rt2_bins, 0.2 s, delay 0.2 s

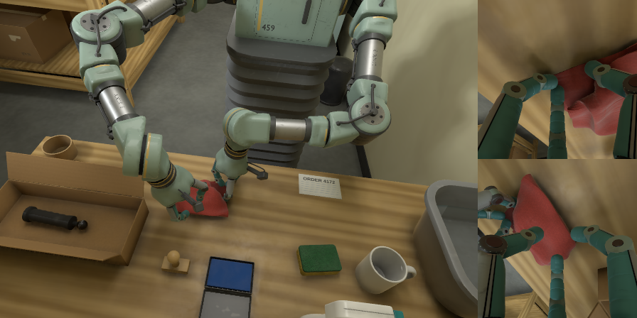R 535 -188 79, -22 22 -95, 40 -87 -29, 39, tips 0 -27 147, 24 14 147, -24 13 146. L 421 -109 15, 1 -14 -99, 98 17 -2, 26, tips 0 45 147, 7 -4 146, -9 -5 147. Camera 890 -54 676, -66 -3 -75, -12 99 6

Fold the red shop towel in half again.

0 128 128 128 128 128 128 186 128 128 128 128 128 128 128 128 128 128 128 128 128 128 128 227 128 128 128 128 128 128 128 128 128
